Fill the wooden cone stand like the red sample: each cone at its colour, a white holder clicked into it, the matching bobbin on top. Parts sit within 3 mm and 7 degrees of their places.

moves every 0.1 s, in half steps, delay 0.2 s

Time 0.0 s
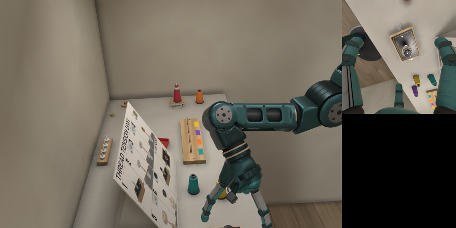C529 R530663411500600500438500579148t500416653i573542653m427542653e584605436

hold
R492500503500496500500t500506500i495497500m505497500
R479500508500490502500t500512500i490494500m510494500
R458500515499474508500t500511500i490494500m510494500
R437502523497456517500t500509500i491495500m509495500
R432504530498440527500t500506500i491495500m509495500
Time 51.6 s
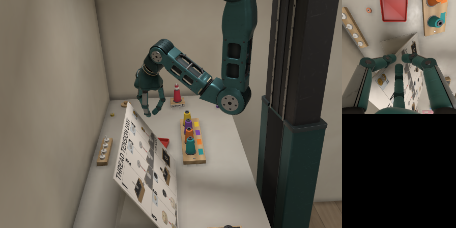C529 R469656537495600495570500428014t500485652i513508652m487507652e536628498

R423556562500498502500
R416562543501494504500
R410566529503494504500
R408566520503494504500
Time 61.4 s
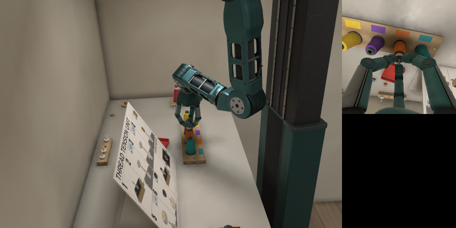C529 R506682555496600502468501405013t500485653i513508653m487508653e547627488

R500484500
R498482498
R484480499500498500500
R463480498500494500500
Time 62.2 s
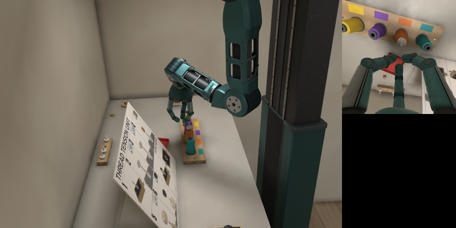C529 R491675554496600502477501403013t500485653i513508653m487508653e542628494

R391504492496472503500
R391512490497468505500
R392518488497470505500
R392522486497474505500
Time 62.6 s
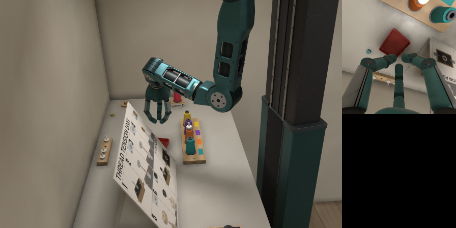C529 R471676552495600499496498400013t500485653i513508653m487508653e529627502

R394524485499478504500
R394528485499480504500
R394530485499482504500
R398532485499484504500
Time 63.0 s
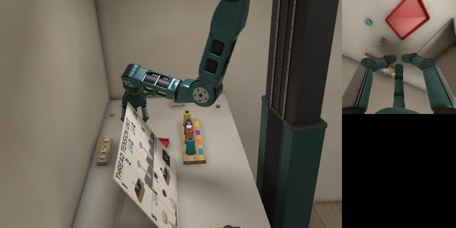C529 R445682549493600496515497401013t500485653i513508653m487508653e514624508

R409532487498488502500
R421528489498490502500
R442522492
R465516496501496504500
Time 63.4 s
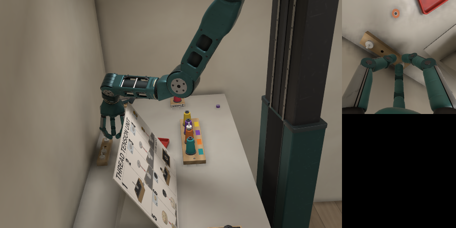C529 R426688546493600494523496403013t500485653i513508653m487508653e497616512

R486508498
hold
hold
R500500500
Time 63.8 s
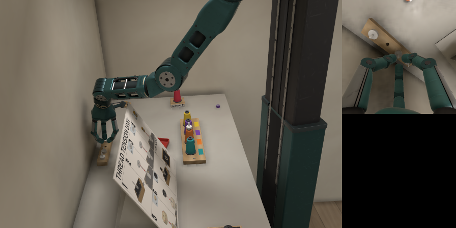C529 R423690546491599494525496403013t500485653i513508653m487508653e493613512

hold
hold
R493508497
R489518494
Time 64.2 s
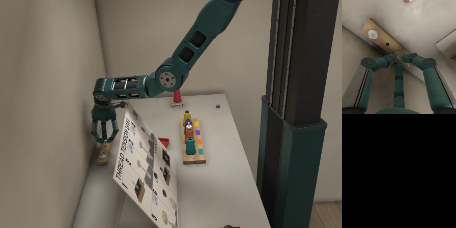C529 R423690546491599494525496403013t500485653i513508653m487508653e493613512

R488528492
R489532494
R493528495
R498520498
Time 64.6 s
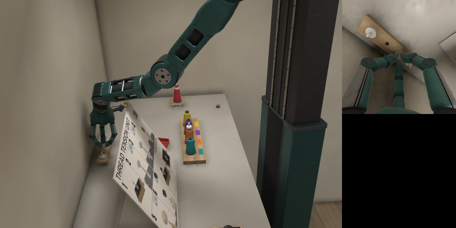C529 R421695545491599494525496403013t500485653i513508653m487508653e487609513

R500510500
R500502500
hold
Rt500503500i497498500m503499500
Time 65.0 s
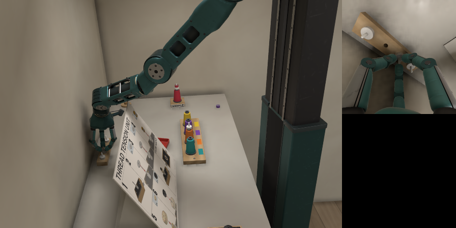C529 R420698544491599494525496403013t500485653i513508653m487508653e484606514

Rt500506500i495497500m504497500
R500502500m505497500
Rt500506500i495497500m505497500
Rt500506500i495497500m505497500
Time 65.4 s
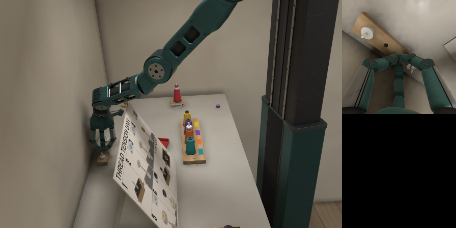C529 R421698544491599494525496403004t500491653i509505653m491505653e484606514

Rt500503498i495497497m504498497
Rt500508494i488493492m511493492
Rt500513491i482490486m518490487
Rt500515491i481489486m519489487
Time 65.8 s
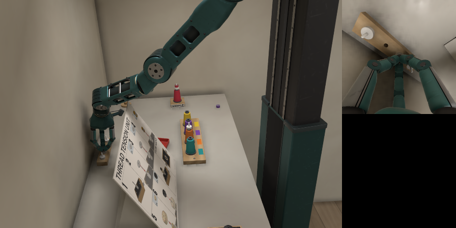C529 R421698544491599494525496403000t500492652i507504653m492504652e484606514

hold
R500498500
R500492500
R500486500t500514492
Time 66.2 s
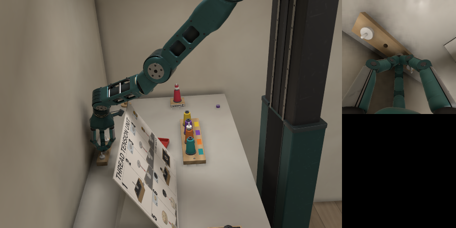C529 R421698544491599494525496403000t500493652i507504652m493504652e484606514

R500476500
R504468501
R519468507500500498500
R541472515500498498500
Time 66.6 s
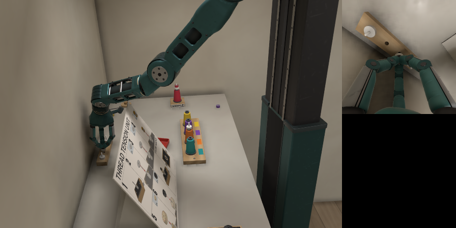C529 R421693545491599494525496403000t500493652i507504652m493504652e488610513

R569470525502498498500
R588468530502500498500
R599468536502504498500
R604468537501504496500
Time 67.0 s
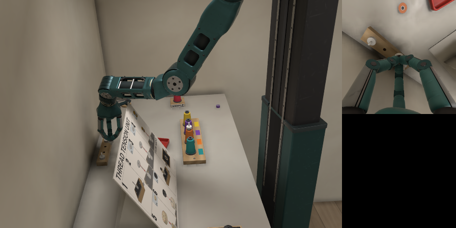C529 R434687549492600495525497403000t500493652i507504652m493504652e503619511

R606472539501506496500
R606474539501506496500
R606478539501504496500
R608480537503502495500
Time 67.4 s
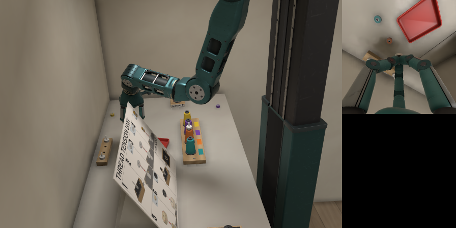C529 R459680558494600496521498402000t500493652i507504652m493504652e520625508

R609482534503504493500
R609484532503506493500
R609486532503510495500
R607488533503514495500
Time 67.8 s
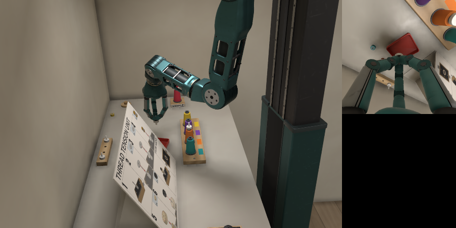C529 R479676564497600498518498402000t500493652i507504652m493504652e531627503

R598488530501516496500
R586490526501516496500
R564496520501514496500
R541500513502508498500
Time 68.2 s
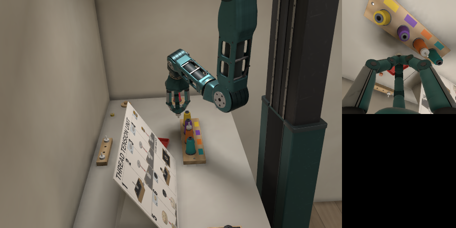C529 R502674571499600499506499400000t500493652i507504652m493504652e537628499

R517502507
R504500501
R500500500
hold
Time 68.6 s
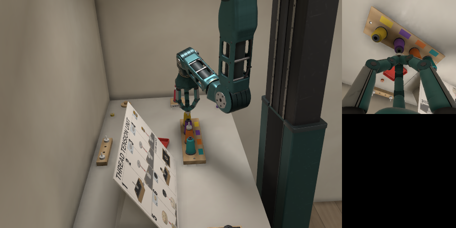C529 R505674572500600500504500400000t500493652i507504652m493504652e538628498

hold
R500502502498502502500
R502504502495502507500
R502510502
R500514500
R500518500
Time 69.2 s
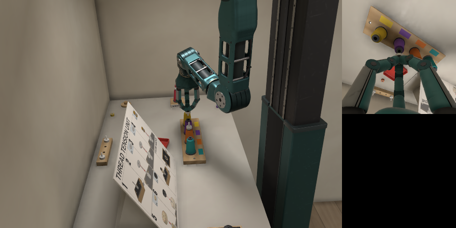C529 R506675572497600498503498400000t500493652i507504652m493504652e538628498

R500518500
R500520500
R500520500
R500520500
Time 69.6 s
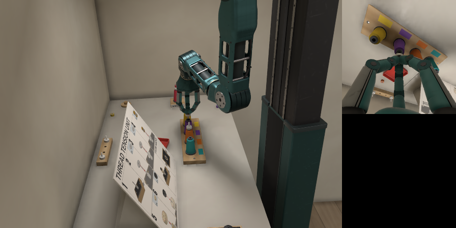C529 R506679572497600498503498400000t500493652i507504652m493504652e538628498

R502522498
R502526498
R501530496498500500500
R501528496
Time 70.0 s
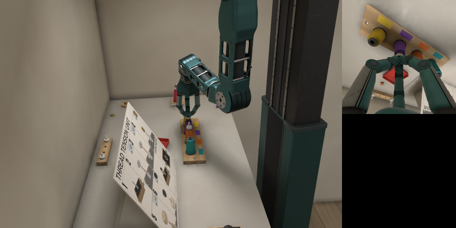C529 R506681573497600498503498400000t500493652i507504652m493504652e538628498

hold
hold
R500512498t500510494i486492491m514492491
R500502498t500504498i495497497m505497497
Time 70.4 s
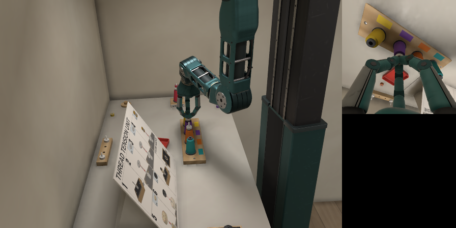C529 R506683572496600499503499400000t500493651i507504651m493504652e538628497

R500502500t500499500i501500500m499500500
Rt500499500
Rt500498500i501501500m499501500
Rt500498500i502501500m498501500
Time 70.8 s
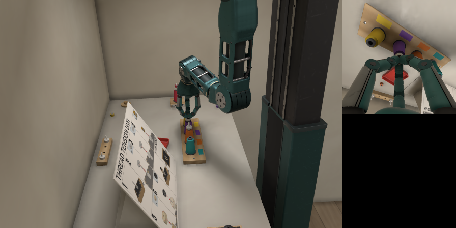C529 R506682572497600497503498400002t500492652i508505652m491505652e538628498

Rt500495500i504502500m496502500
Rt500495500i505503501m495503500
Ri506504502
Ri506504502m497502501
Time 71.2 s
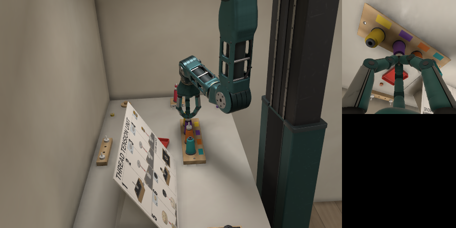C529 R506683572497600497503498400009t500487652i510506651m488507652e538628498

Rt500499501i506504502m500500501
hold
Ri505503502
R500500500i501500501
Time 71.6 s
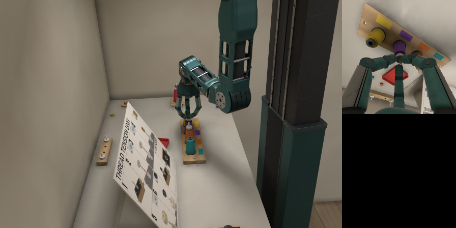C529 R506682572497600498503498400014t500485652i513507651m486508653e538628498

R500498500i498499500
R500494500i497498500
R500490500
R500484500
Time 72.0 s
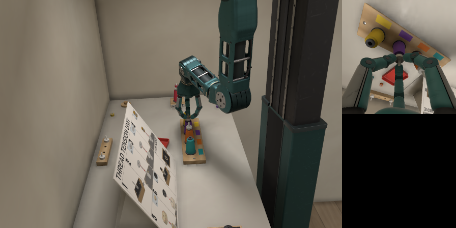C529 R506683572497600497503497400016t500485653i515509653m487508653e538628497

R498480500
R485480494
R467482487
R446484479498498500500
